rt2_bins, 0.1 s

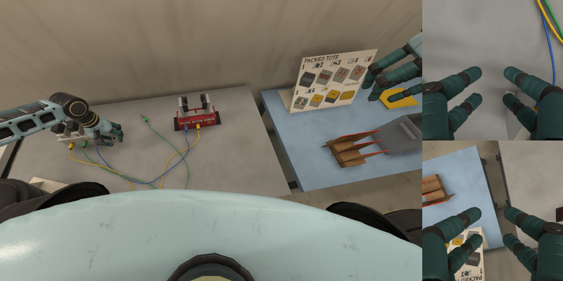R 380 -360 1269, 0 0 -100, 0 100 0, 24, tips 19 -20 131, 19 20 131, -19 20 131, -19 -20 131. L 358 452 945, -2 0 -100, -55 83 1, 24, tips 19 20 131, 19 -20 131, -19 -21 131, -19 21 131. Base. Camera 113 5 1508, 43 3 -90, 7 -100 0

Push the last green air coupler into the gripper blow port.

0 128 128 128 128 128 128 199 128 128 128 128 128 128 128 128 128 128 128 128 147 120 128 127 129 137 200 128 128 128 128 128 128 128 128 128 128 128 128 128 128 128
